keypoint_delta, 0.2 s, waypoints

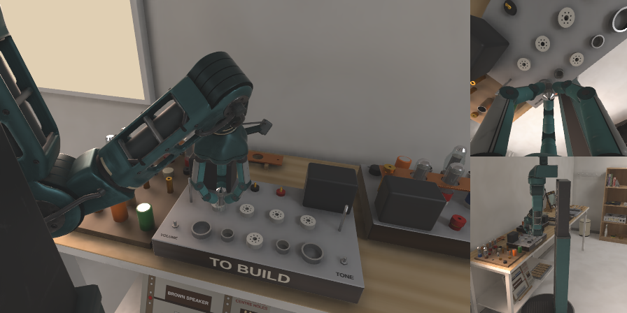R -19 341 421, 0 100 1, 2 1 -100, 15, tips 0 -15 152, 14 8 152, -14 8 152. Base. Camera 497, 1 52 85, 100 -2 0

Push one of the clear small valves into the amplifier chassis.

R549502480505501484501500514t500514493i482490489m518490489 B500500500
